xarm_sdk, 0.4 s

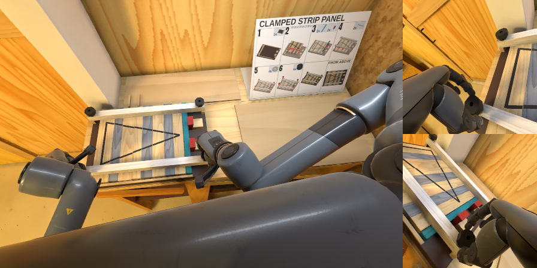R 320 -76 102, 1 1 -100, 98 20 2, 23, tips 17 19 124, 26 73 125, 6 44 64, -13 42 57. L 359 327 102, 1 -1 -100, -73 -69 0, 24, tips 17 -18 124, 26 -72 125, 6 -45 64, -14 -43 56. Base. Head -12 63. Camera 111 -14 677, 44 -9 -89, -21 -98 0
right.set_servo_cartesian([320.1, -76.3, 102.1, 179.1, -0.6, 101.4])
right.set_gripper_position(208)
right.move_thumb(17.1, 18.7, 123.6)
right.move_index(25.9, 73.0, 125.1)
right.move_middle(5.6, 44.3, 64.3)
right.move_ring(-13.5, 42.1, 57.3)
left.set_servo_cartesian([359.3, 326.6, 102.0, 179.9, -0.9, -46.7])
left.set_gripper_position(214)
left.move_thumb(16.8, -17.5, 123.7)
left.move_index(25.8, -71.9, 125.0)
left.move_middle(5.6, -44.5, 63.7)
left.move_ring(-13.6, -43.0, 56.4)
base.move(0.0, 0.0, 0.0)
head.move(-12.0, 63.2)

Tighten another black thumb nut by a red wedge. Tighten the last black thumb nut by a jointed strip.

right.set_servo_cartesian([319.8, -77.2, 101.5, 179.2, -0.7, 101.5])
right.set_gripper_position(203)
right.move_index(26.6, 73.3, 125.1)
right.move_middle(5.6, 44.2, 74.7)
right.move_ring(-13.3, 40.3, 66.2)
left.set_servo_cartesian([358.2, 324.6, 101.9, 179.9, -0.6, -40.6])
left.set_gripper_position(212)
left.move_thumb(16.4, -18.2, 123.7)
left.move_index(25.7, -73.8, 125.0)
left.move_middle(5.6, -43.7, 73.7)
left.move_ring(-13.4, -41.0, 65.0)
head.move(-12.1, 63.0)
